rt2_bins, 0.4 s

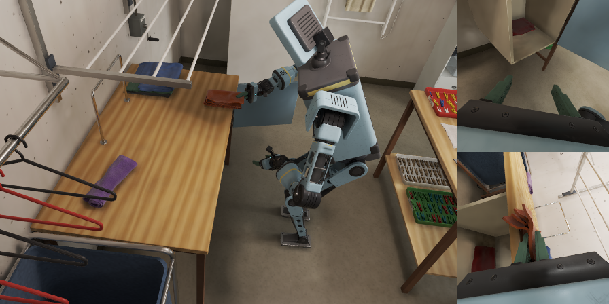R 476 -251 810, 75 66 -3, 5 0 100, 10. L 306 29 615, 53 -64 -56, -77 -64 -1, 80. Base. Camera 400 1460 1994, 5 -73 -69, -99 -12 6

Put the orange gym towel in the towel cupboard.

0 133 127 161 128 140 130 241 128 128 128 128 128 128 70 128 128 128
